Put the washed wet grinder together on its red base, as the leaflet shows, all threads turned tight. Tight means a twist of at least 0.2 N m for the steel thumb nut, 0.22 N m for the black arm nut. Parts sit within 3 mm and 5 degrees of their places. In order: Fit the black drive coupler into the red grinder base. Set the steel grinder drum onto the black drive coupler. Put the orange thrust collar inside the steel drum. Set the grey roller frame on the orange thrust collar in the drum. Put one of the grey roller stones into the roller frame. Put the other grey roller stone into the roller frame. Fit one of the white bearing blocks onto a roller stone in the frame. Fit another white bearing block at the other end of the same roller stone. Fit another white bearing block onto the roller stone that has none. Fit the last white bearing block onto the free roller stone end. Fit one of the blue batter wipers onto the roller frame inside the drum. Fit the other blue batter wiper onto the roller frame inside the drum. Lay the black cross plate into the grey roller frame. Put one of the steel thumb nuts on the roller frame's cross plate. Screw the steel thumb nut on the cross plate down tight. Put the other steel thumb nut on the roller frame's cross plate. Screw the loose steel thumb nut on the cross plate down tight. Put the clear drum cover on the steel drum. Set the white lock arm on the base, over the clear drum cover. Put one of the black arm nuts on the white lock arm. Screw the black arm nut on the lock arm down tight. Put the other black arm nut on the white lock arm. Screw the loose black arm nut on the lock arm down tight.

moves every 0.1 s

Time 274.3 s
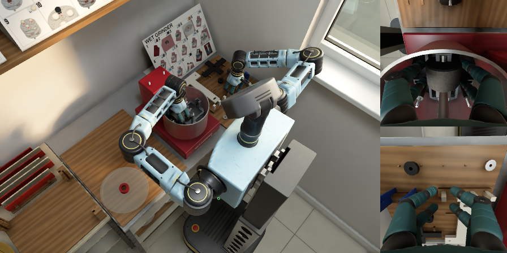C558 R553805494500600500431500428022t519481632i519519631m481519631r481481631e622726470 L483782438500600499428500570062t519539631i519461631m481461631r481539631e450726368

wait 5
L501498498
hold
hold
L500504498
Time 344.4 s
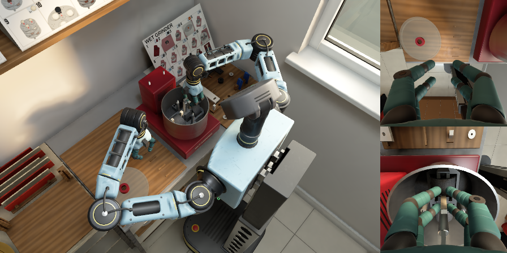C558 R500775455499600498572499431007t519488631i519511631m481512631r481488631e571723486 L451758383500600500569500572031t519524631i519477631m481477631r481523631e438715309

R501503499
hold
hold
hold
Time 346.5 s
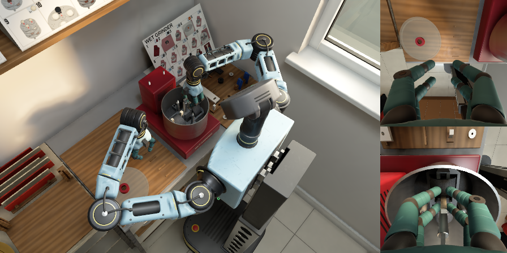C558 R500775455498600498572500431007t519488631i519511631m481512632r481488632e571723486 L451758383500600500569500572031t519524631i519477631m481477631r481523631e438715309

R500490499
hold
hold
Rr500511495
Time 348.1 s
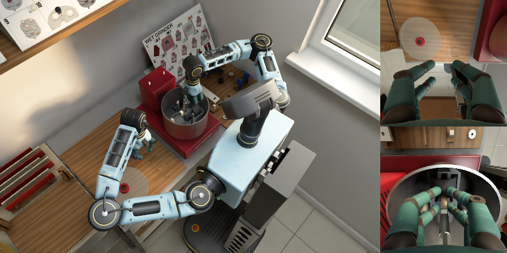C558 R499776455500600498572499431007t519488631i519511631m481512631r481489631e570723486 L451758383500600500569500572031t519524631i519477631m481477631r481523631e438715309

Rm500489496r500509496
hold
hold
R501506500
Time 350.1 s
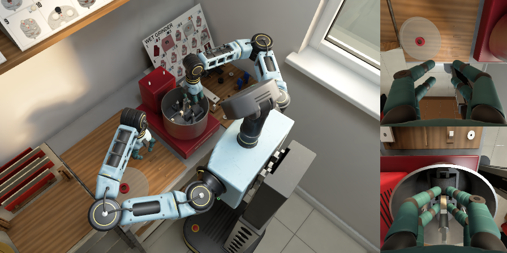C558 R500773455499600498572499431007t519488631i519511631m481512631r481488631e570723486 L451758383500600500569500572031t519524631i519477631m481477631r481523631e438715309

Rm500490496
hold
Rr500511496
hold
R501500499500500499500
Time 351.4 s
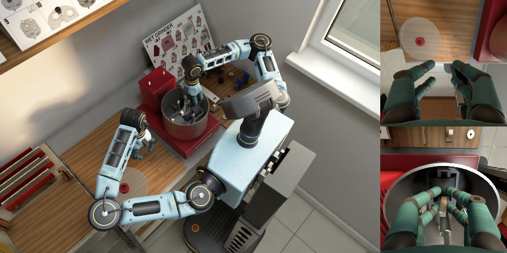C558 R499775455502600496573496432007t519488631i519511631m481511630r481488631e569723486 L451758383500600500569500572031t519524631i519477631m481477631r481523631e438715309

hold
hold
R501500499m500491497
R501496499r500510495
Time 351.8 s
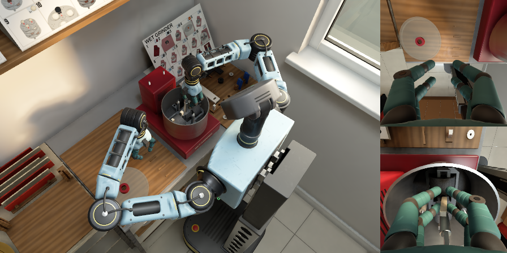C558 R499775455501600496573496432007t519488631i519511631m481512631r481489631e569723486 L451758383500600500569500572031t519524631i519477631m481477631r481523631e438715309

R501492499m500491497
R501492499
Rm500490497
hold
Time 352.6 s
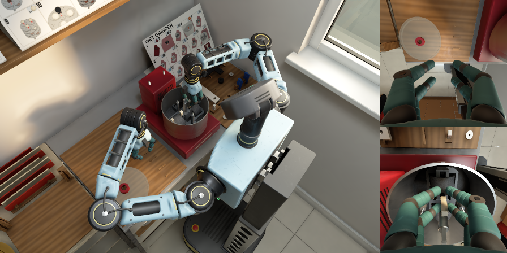C558 R499773455502600495573495432007t519488631i519511631m481513632r481489631e569722486 L451758383500600500569500572031t519524631i519477631m481477631r481523631e438715309

R500505502496501500500
R501506501
R500506500499500500500
R500506498
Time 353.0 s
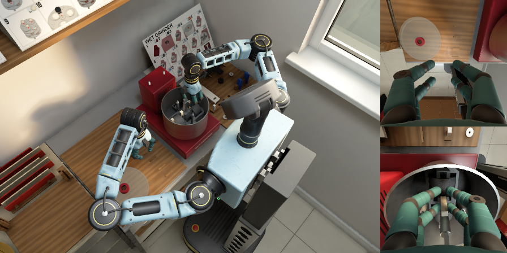C558 R499776455502600492572493431007t519488631i519511631m481512632r481489631e570724486 L451758383500600500569500572031t519524631i519477631m481477631r481523631e438715309

R500506498
R501506499m500489495
Rr500509497
R501502500
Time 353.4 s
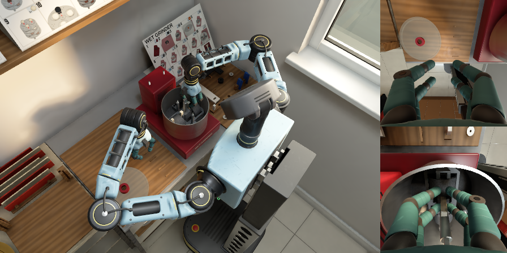C558 R499778455502600492572493431007t519488631i519511631m481512631r481488631e570725486 L451758383500600500569500572031t519524631i519477631m481477631r481523631e438715309

hold
hold
hold
R501504499r500510496
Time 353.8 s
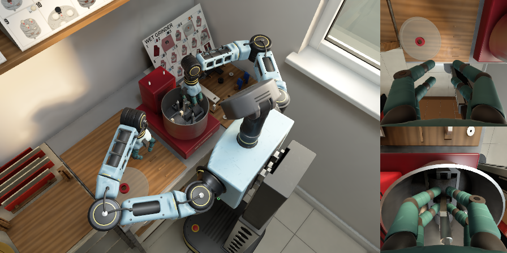C558 R499778455502600492572493431007t519488631i519511631m481511631r481488631e570725486 L451758383500600500569500572031t519524631i519477631m481477631r481523631e438715309

R501508499
hold
R501504499m500490496
hold
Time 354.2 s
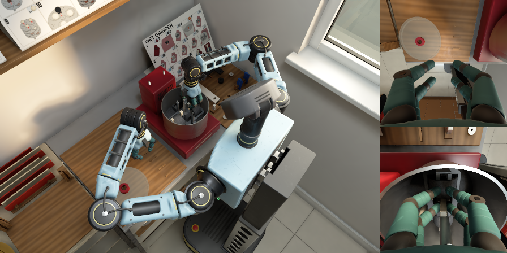C558 R499780455502600492572493431007t519488631i519511631m481511631r481488631e570725486 L451758383500600500569500572031t519524631i519477631m481477631r481523631e438715309

hold
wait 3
Rt500492500i500509500m500499497r500502496
Rm500501498r500500497
Rm500502498r500499497
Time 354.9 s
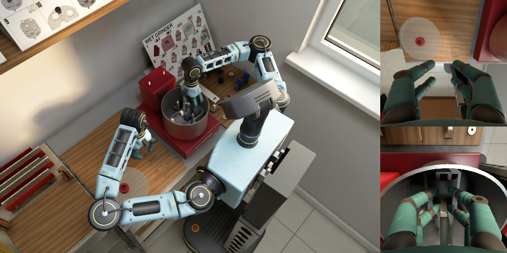C558 R499780455502600492572493431014t519484631i519515631m481512630r481487630e570726486 L451758383500600500569500572031t519524631i519477631m481477631r481523631e438715309

Rm500503499r500498499
Rm500503500r500497500
Rm500505501r500495501
Rm500505502r500495502
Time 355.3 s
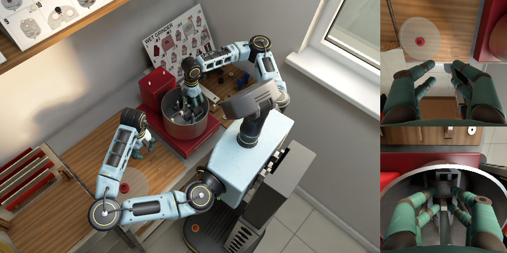C558 R499780455502600492572493431023t519480631i519520631m481516629r481484629e570726486 L451758383500600500569500572031t519524631i519477631m481477631r481523631e438715309

Rr500496502
hold
hold
R501486500
R502472500500501500500 L500499499
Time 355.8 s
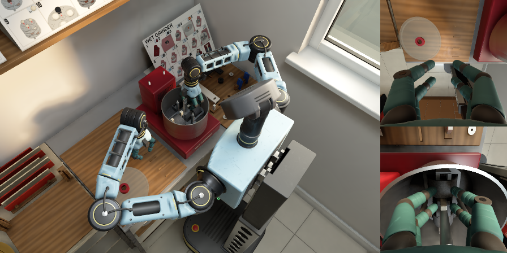C558 R499779455502600492572493431024t519480631i519520631m481520631r481480631e570725486 L451758383500600500569500572031t519524631i519477631m481477631r481523631e438715309

R504459502500504500500
R507456504501510500500
R513466510501521499500e514485500 L501500499
R520480516502532498500
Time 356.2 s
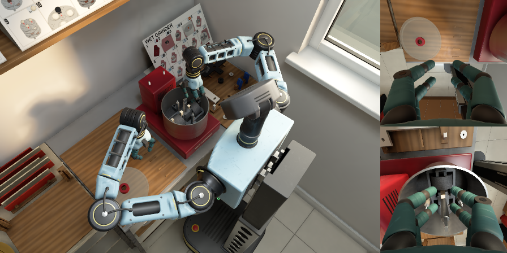C558 R501766457501600492565494424024t519480631i519520631m481520631r481480631e572721486 L451758383500600500569500572031t519524631i519477631m481477631r481523631e438715308

R524492521502539497500
R526497523502541497500
R526499523502542497500
R526500523503542498500i500498499m500499500r500501500
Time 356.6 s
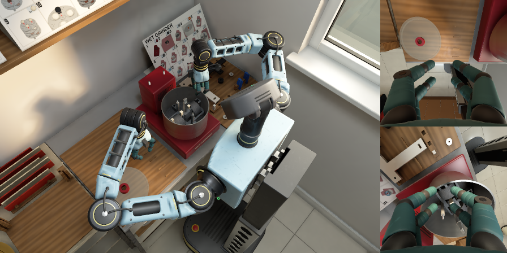C558 R509764464500600494523494403024t519480631i519520631m481520631r481480631e582720486 L451758383500600500569500572031t519524631i519477631m481477631r481523631e438715308

R526500522503542498500i500499500m500500501r500500501
R526500522503542498500m500500501
R526500522502542499500m500501500
R526503522502542499500m500500499
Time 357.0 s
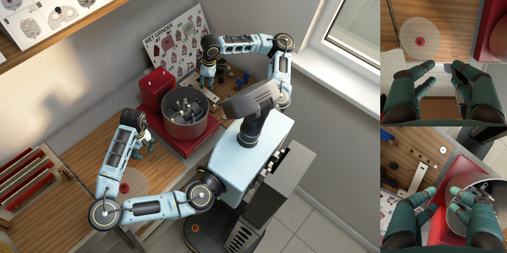C558 R518764472500600497473497404023t519480631i519519631m481520632r481480632e592721484 L451758383500600500569500572031t519524631i519477631m481477631r481523631e438715308

R525513521502540499500r500500499
R523527519502537499500
R516545513502526499500
R509558507502515500500
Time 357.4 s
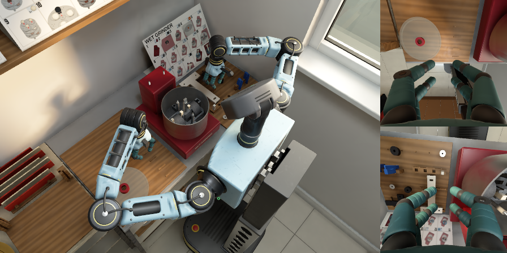C558 R525772479500600499434499425023t519480631i519519631m481520631r481480631e601725482 L451758383500600500569500572031t519524631i519477631m481477631r481523631e438715308

R504562502
R502559500e500509501
R501551498e497506502
R500544498
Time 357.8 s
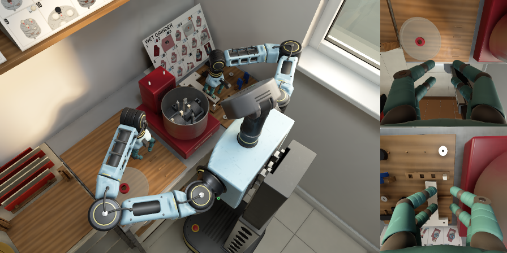C558 R526792480500600500430500428023t519480631i519519631m481520631r481480631e602728482 L451758383500600500569500572031t519524631i519477631m481477631r481523631e438715308

R500538498
R501532499
R501521499
hold
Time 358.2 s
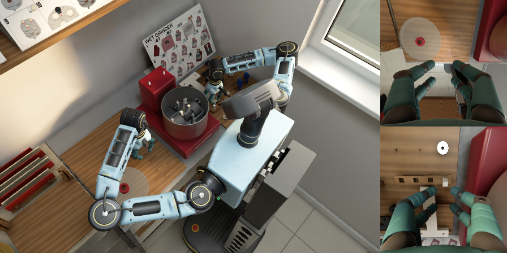C558 R526804480500600500431500428023t519480631i519519631m481520631r481480631e600730482 L451758383500600500569500572031t519524631i519477631m481477631r481523631e438715308

hold
hold
hold
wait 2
R499499499 L500500498
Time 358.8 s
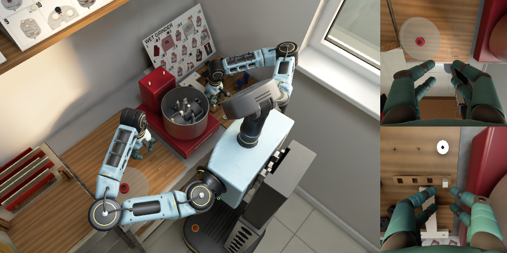C558 R526805480500600500431500428023t519480631i519519631m481520631r481480631e600730482 L451758383500600500569500572031t519524631i519477631m481477631r481523631e438715308

hold
hold
hold
hold
R501508498t500501500i500496499m500497500r500503500
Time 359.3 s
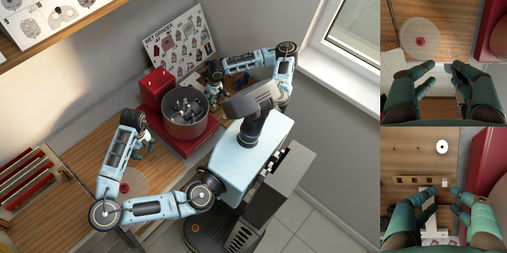C558 R526805480500600500431500428023t519480631i519519631m481520631r481480631e600730482 L451758383500600500569500572031t519524631i519477631m481477631r481523631e438715308

R501516498t500504499i500491497m500492498r500508498
R501520498t500501500i500497499m500498500r500502500
R501519498t500506498i500492497m500492497r500508497
R501512498t500500501i500504502m500503501r500497501
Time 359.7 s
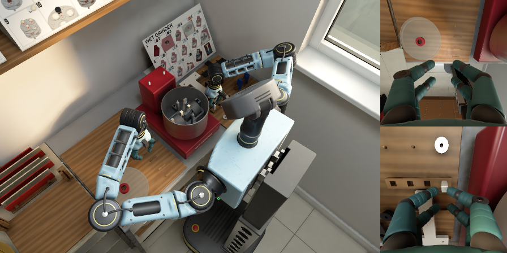C558 R526811480500600500431500428011t519484630i519512629m481513629r481486629e599732483 L451758383500600500569500572031t519524631i519477631m481477631r481523631e438715308

R501506498t500499501
Ri500506502
Rt500504501i500497501m500497501r500503501
Ri500495500m500496500
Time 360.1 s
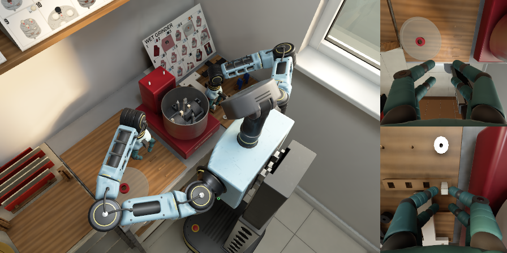C558 R526812479500600500431500428017t519483631i519517631m481517631r481483631e598732483 L451758383500600500569500572031t519524631i519477631m481477631r481523631e438715308

Rt500505500m500496500
Rt500503499i500496499m500497499r500504499
Rt500507497i500490496m500491497r500509496
Rt500509495i500485493m500487494r500513494
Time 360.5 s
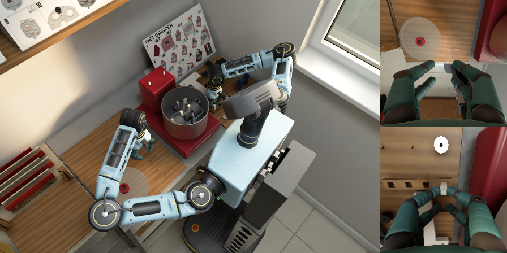C558 R526812479500600500431500428008t519488631i519512631m481509629r481491629e598732483 L451758383500600500569500572031t519524631i519477631m481477631r481523631e438715308

Rt500508497i500487495m500490496r500510496
Rr500505498
Ri500487495m500494498r500506498
Rr500505498
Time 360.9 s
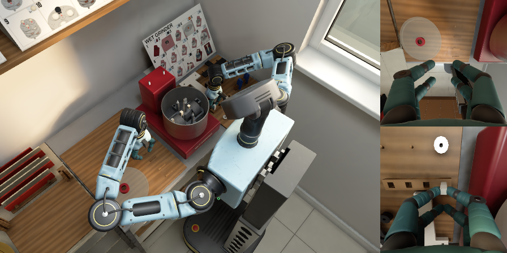C558 R526812479500600500431500428007t519488631i519512631m481506628r481494628e598732483 L451758383500600500569500572031t519524631i519477631m481477631r481523631e438715308

Ri500488495m500495498r500504498
Rt500506498i500490496m500497499r500503499
Ri500491496m500498499r500502499
R501492500t500505499i500492497m500499500r500501500
R501479500
R500463499t500504499i500493498m500499500r500501500
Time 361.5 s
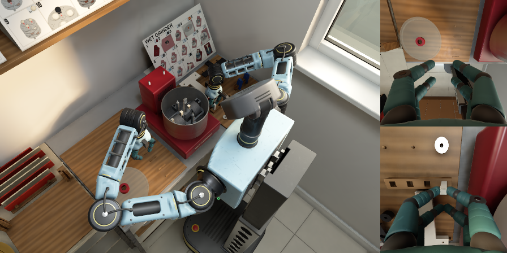C558 R526810480500600500431500428008t519488631i519512631m481507629r481493629e599732483 L451758383500600500569500572031t519524631i519477631m481477631r481523631e438715308

R500451498i500494498m500501500r500499500
R499441498499498500500t500503499i500496499m500502501r500498501
R498434497499496500500t500502499m500503501r500497501
R498427497499494499500t500501499i500497499m500503501r500497501
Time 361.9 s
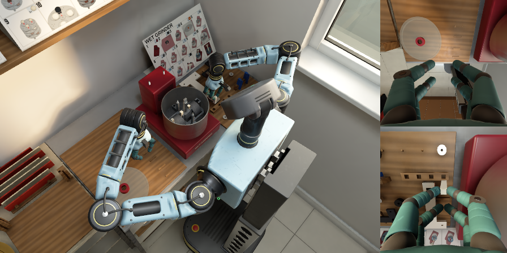C558 R525791479499600500432499427008t519488631i519513631m481509630r481491630e602728482 L451758383500600500569500572031t519524631i519477631m481477631r481523631e438715308

R497423496500492499500i500497499r500497501e494481501
R495422493500488499500e487481504
R492426490500483500500t500504499i500494498m500498499r500502499e481481505
R487439486500475500500t500505498i500492496m500495498r500505498e477482506
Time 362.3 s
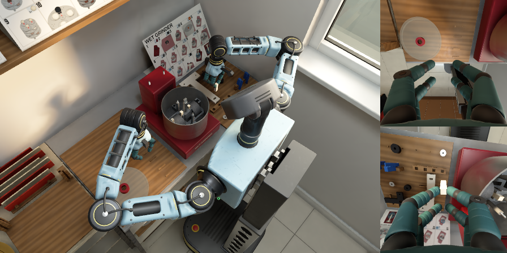C558 R524765478499600500442500419009t519487631i519512631m481510630r481489630e600722482 L451758383500600500569500572031t519524631i519477631m481477631r481523631e438715308

R483457483500466500500t500506498i500491496r500506498
R480475480500460500500
R479488479500457500500r500502499
R478495478501456500500i500492497
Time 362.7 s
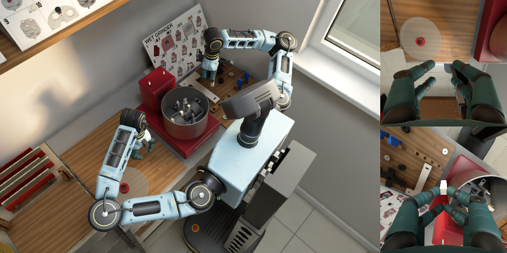C558 R517754472499600500481500402008t519488631i519512631m481507629r481493629e591718484 L451758383500600500569500572031t519524631i519477631m481477631r481523631e438715308

R478498478501456501500t500504499m500499500r500501500
R478499478501456501500i500493498
R478500478500457501500r500501500e473494501
R479502478501457501500i500494498m500499500r500499500
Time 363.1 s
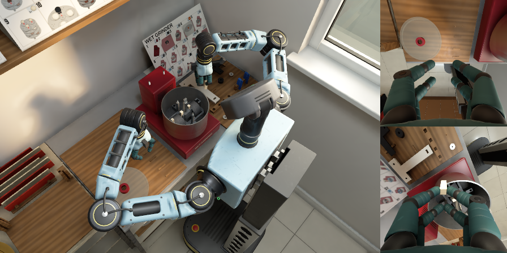C558 R509754465499600500533501406008t519488631i519512631m481507629r481493629e582717486 L451758383500600500569500572031t519524631i519477631m481477631r481523631e438715308

R479506479501457501500t500503499i500495498m500501500
R483515482501464501500t500502499i500496498m500502500r500498500
R489526488500477501500m500503501r500498501
R496534494500489501500i500496499r500498501
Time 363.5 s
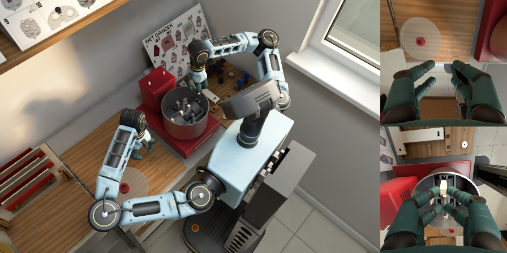C558 R503758459498600501570502428009t519487631i519512631m481509629r481491629e574717486 L451758382500600500569500572031t519524631i519477631m481477631r481523631e438715308

R500535498t500504499i500494498m500499500r500501500
R502528499t500505499i500492497m500496499r500504499
R501516499500500500500
R501506499m500498499r500502499
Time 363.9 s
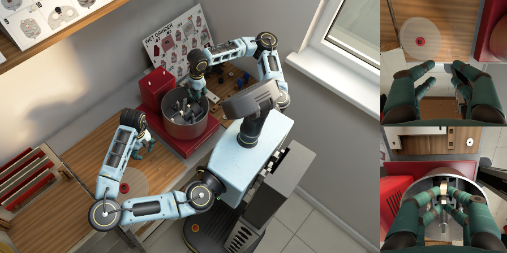C558 R503769458498600500572502431008t519488631i519512631m481507629r481493629e575721486 L451758383500600500569500572031t519524631i519477631m481477631r481523631e438715308

Rt500503499i500494498m500501500r500499500
Rt500502499i500495498m500502500r500498500
Ri500496499m500502501r500497501
Rt500502499i500497499m500502501
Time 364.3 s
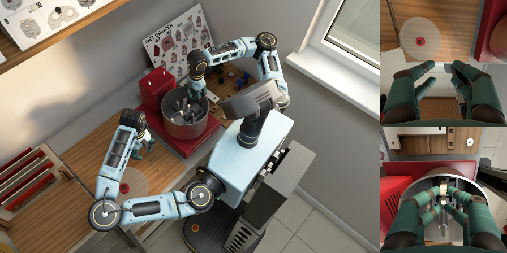C558 R503769458498600500572502431009t519487631i519512631m481509630r481491630e575722486 L451758382500600500569500572031t519524631i519477631m481477631r481523631e438715308

Rm500502501r500498501
R501501500
R502503500501499501500
R502505500i500496499
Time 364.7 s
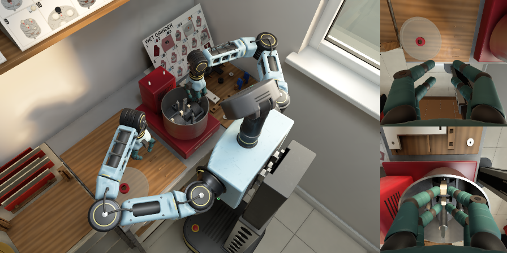C558 R503769458498600500572502431009t519487631i519513631m481510630r481490630e575722486 L451758383500600500569500572031t519524631i519477631m481477631r481523631e438715308

R502506500
R501506500
R501505500
R502505500
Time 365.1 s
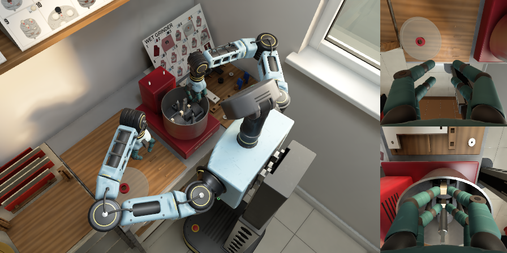C558 R503771458497600501573503431009t519487631i519513631m481510630r481490630e575723486 L451758383500600500569500572031t519524631i519477631m481477631r481523631e438715308

R502506500
R502506500
hold
hold
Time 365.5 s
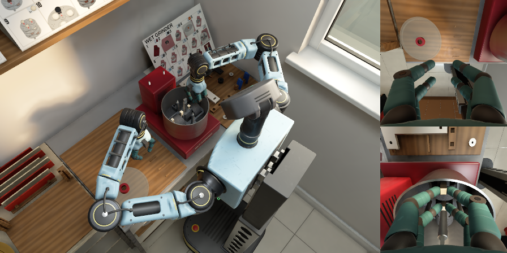C558 R503773459497600501572503431009t519487631i519513631m481510630r481490630e576723486 L451758383500600500569500572031t519524631i519477631m481477631r481523631e438715308

hold
hold
R500505499
R500511499
R501516499
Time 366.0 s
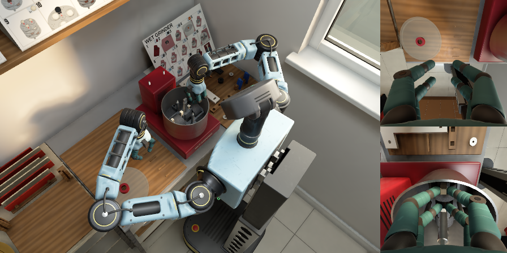C558 R503776459497600501572503431009t519487631i519513631m481510630r481490630e576724486 L451758382500600500569500572031t519524631i519477631m481477631r481523631e438715308

R501517499
R502512499e500502500
Re500499500
hold
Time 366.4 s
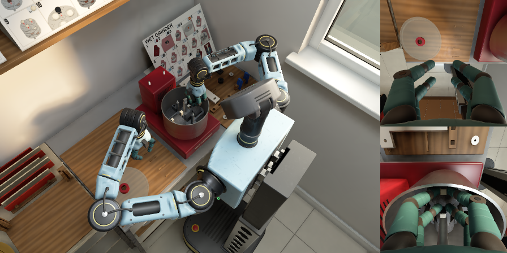C558 R503779459497600501573503431009t519487631i519512631m481510630r481490630e576725486 L451758383500600500569500572031t519524631i519477631m481477631r481523631e438715308

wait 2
Rt500502500i500497499
Rt500501500i500499500
Rt500499500i500501500m500501500r500499500
Rt500497500i500504500m500504500r500496500
Rt500495500i500505500m500506500r500494500
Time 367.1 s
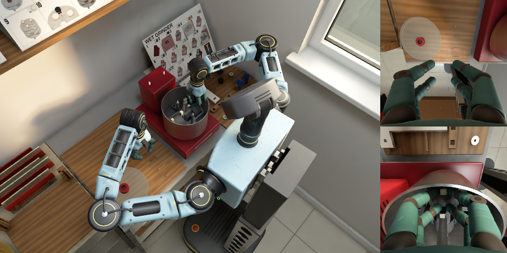C558 R503780458497600501573503431011t519486631i519514632m481511630r481489630e576725486 L451758382500600500569500572031t519524631i519477631m481477631r481523631e438715308

Rt500493499i500507499m500508500r500492500
Rt500495500i500505500
Rt500498500m500504501
Ri500501500r500498501
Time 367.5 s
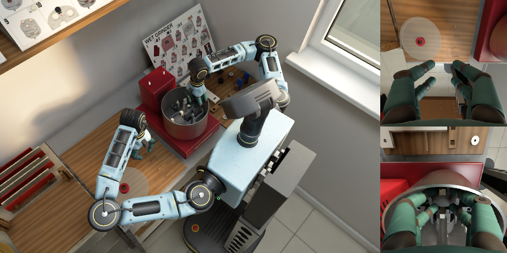C558 R503780458497600501573503431024t519480631i519520631m481519631r481481631e576725486 L451758383500600500569500572031t519524631i519477631m481477631r481523631e438715308

hold
hold
R500486500
R501470500
R502450501500501500500
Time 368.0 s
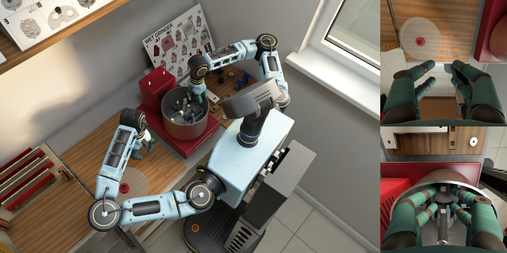C558 R503774459497600501572503431024t519480631i519520631m481520631r481480631e576724486 L451758383500600500569500572031t519524631i519477631m481477631r481523631e438715308

R506440505500504500500
R519446519500515500500
R534461534499526499500
R546480547499536499500
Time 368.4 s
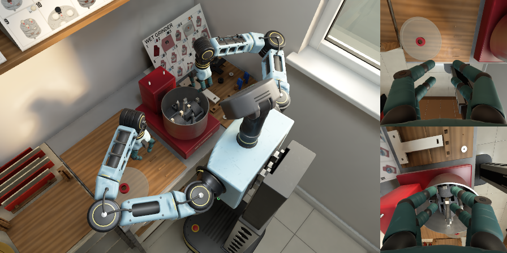C558 R510757466497600501558503419024t519480631i519520631m481520631r481480631e582719486 L451758382500600500569500572031t519524631i519477631m481477631r481523631e438715308

R552494554498540499500
R553507556499542499500 L502499500
R553518554499542499500
R550530551499540498500
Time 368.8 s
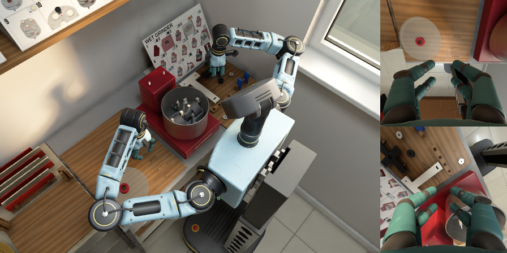C558 R527760485497600500513500401024t519480631i519520631m481520631r481480631e601722482 L451758383500600500569500572031t519524631i519477631m481477631r481523631e438715308

R548539549500538498500
R546545547500537498500
R546547547500536499500
R546547546500536499500
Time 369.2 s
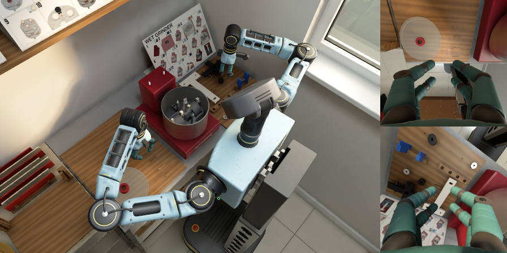C558 R542775501499600499471499404024t519480631i519520631m481520631r481480631e614726476 L451758383500600500569500572031t519524631i519477631m481477631r481523631e438715308

R546547546500536499500e518506487
R544546543501534499500e512506491
R539543539501531499500e507505495
R529539528501522499500e503503498
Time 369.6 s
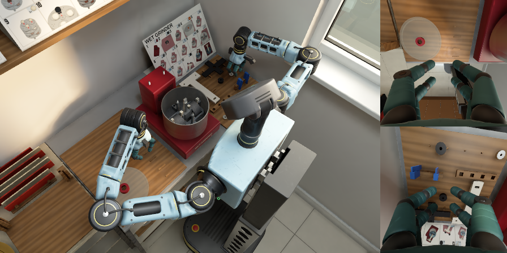C558 R556790516499600499437498422024t519480631i519520631m481520631r481480631e619728472 L451758383500600500569500572031t519524631i519477631m481477631r481523631e438715308

R518533516501513499500e498502501
R508522506e497501501
R503511501e498501501
R501503499501501500500e499500500
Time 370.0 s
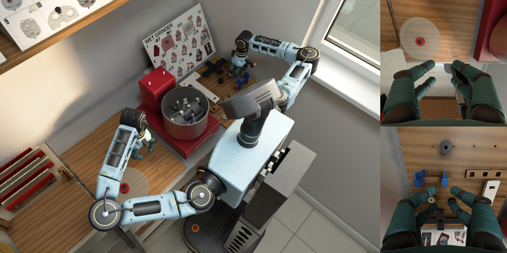C558 R559797519500600499431499427024t519480631i519520631m481520631r481480631e619728472 L451758383500600500569500572031t519524631i519477631m481477631r481523631e438715308

Re499500500
hold
hold
hold
R501507498t500501500i500499500m500499500r500501500
